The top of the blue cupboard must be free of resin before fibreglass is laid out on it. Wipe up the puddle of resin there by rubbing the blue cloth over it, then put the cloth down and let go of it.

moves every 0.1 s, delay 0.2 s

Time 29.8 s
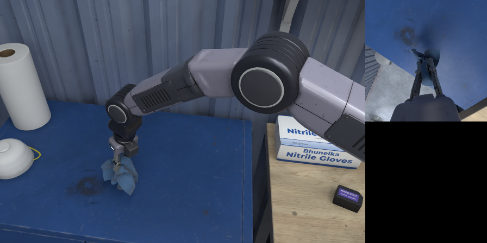C543 R461649369480597511570506571006

R474509489505482502500
R475519490505483502500
R478528491505484502500
R486534494504489501500
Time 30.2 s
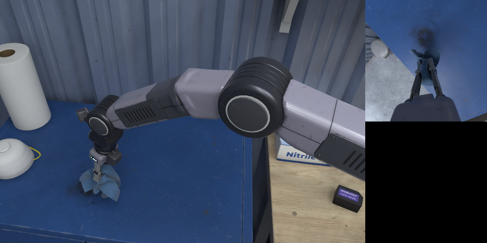C543 R450652364474596512550502587006

R493533497502495501500
R498528499
R500520500
R500510500
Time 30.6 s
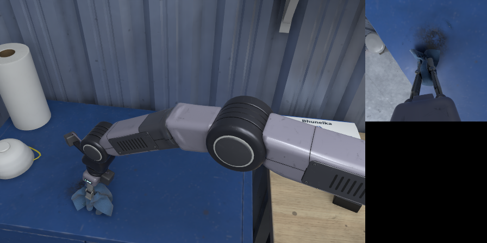C543 R446664362472595513541500591006

hold
hold
R501500500
hold
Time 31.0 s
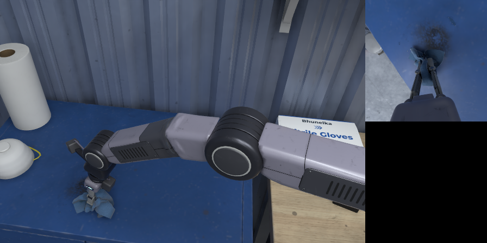C543 R446668362472595513541500591006

hold
hold
hold
hold
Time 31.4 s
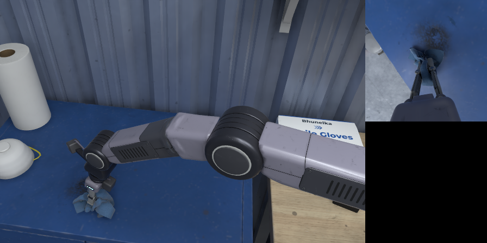C543 R446668362472595513541500591006

hold
hold
R499502499
R498505498
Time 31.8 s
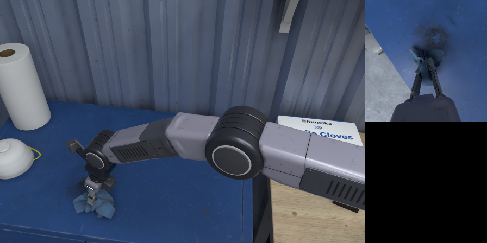C543 R446668362472595513541500591006

R499505498
R501504498
R502504500
R503503502
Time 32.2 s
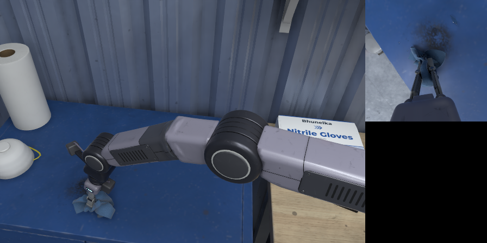C543 R446670362472595513541500591006

R503503504
R502503504
R501503504500501499500
R500504504
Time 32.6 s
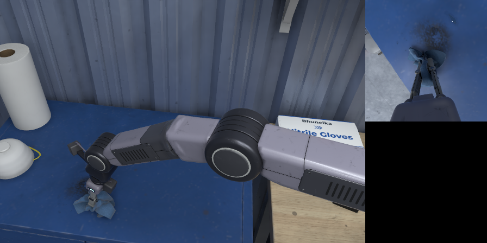C543 R446670363471595513541500591006

R498504501500500500500
R496503497500499500500
R496503492500498500500
R497504490
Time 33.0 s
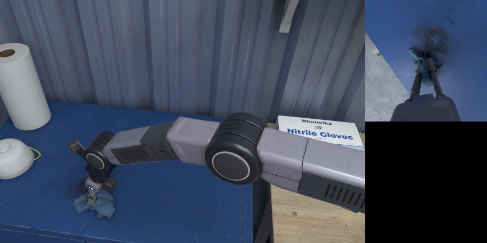C543 R445670363472595513541500591006

R501504491
R504504493
R508503499
R510503504500501499500
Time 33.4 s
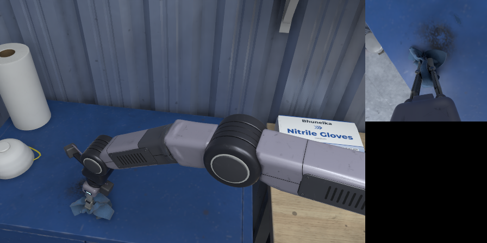C543 R445670360471595513540500592006

R508503505
hold
hold
hold
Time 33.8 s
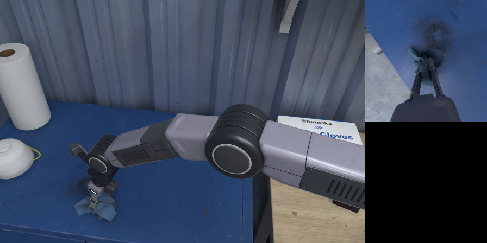C543 R447670361471595513541500591006

hold
hold
hold
R501491502500500500500
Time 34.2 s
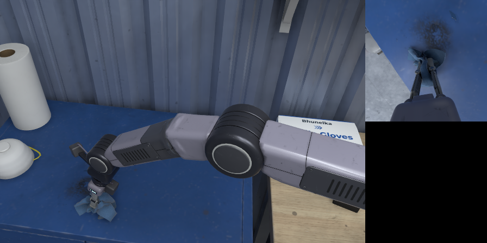C543 R447670361471595513541500591006

R500477503500500501500
R497460508502501503500
R496453513503502505500
R493458523505503510500
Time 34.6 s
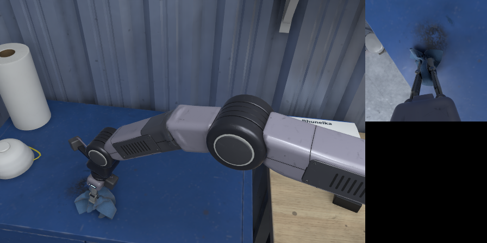C543 R447664362471595513541500591006

R490471531507504514500
R489487536508504516500
R489501536509504516500
R490519533509503515500
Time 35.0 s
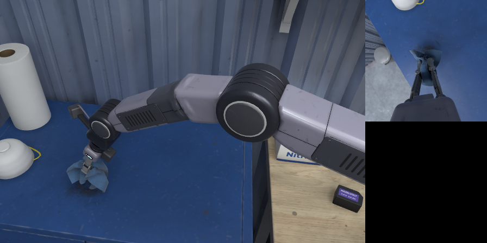C543 R444649373457588522546500589006

R492532528507503513500
R496537517504502508500
R498535507502501504500
R499528501
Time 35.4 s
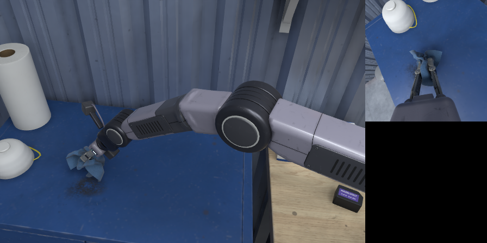C543 R440658385442575533550500587006

R500520500
R500510500
hold
hold
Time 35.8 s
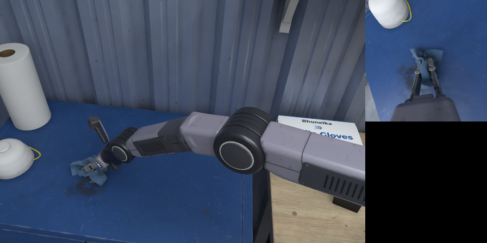C543 R440668386441573534550500586006

hold
hold
hold
hold
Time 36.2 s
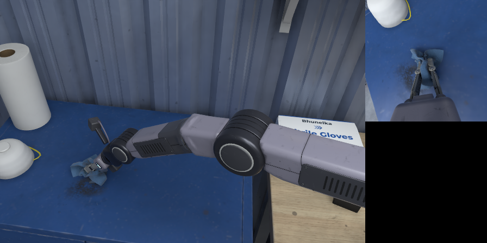C543 R440668386441573534550500586006

hold
R499502499
R498505498
R499505498
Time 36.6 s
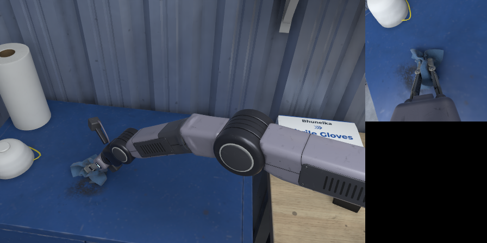C543 R440669386441573534550500586006

R501505498
R503504500500500499500
R504504501
R504504503
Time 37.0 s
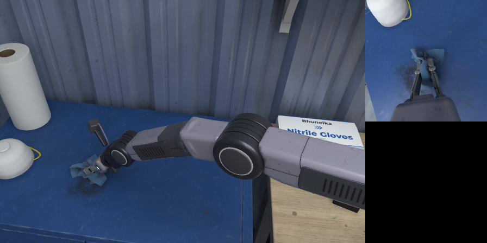C543 R439670386441573534550500586006

R503504504
R502504504500501500500
R501504503
R498504501500500500500
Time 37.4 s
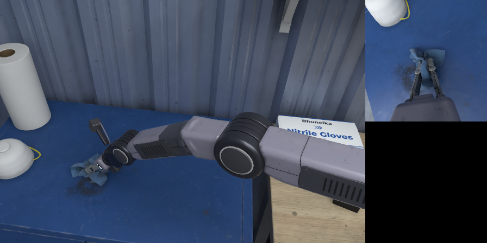C543 R440670387441573535551500586006

R496504498500499500500
R496504493
R497503490500499500500
R500503490500498499500
